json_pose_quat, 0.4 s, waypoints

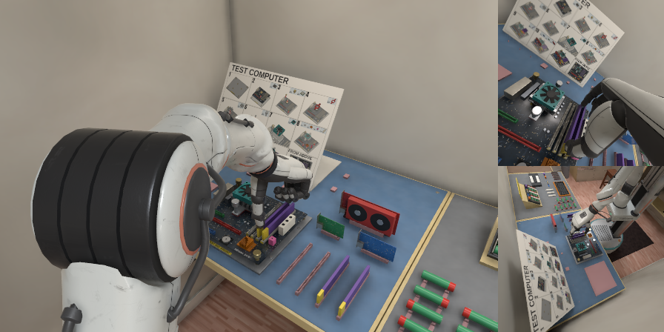R 594 424 75, 0 2 -100, 97 23 0, 63, tips 22 9 176, 21 126 178, 9 62 106, -14 58 94, -30 55 85. Base. Camera 136 -100 667, 49 67 -56, 79 -61 -4
{"arm": {"position": [0.594, 0.424, 0.075], "rotation": [0.007, -0.619, -0.786, -0.006], "gripper": 0.063, "thumb": [0.022, 0.009, 0.176], "index": [0.021, 0.126, 0.178], "middle": [0.009, 0.062, 0.106], "ring": [-0.014, 0.058, 0.094], "little": [-0.030, 0.055, 0.085]}, "base": [0.000, 0.000, 0.000]}

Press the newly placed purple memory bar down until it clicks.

{"arm": {"position": [0.592, 0.421, 0.058], "rotation": [0.001, -0.619, -0.786, -0.002], "gripper": 0.048, "thumb": [0.022, 0.018, 0.177], "index": [0.022, 0.116, 0.179], "middle": [0.009, 0.061, 0.102], "ring": [-0.014, 0.058, 0.090], "little": [-0.030, 0.055, 0.082]}}
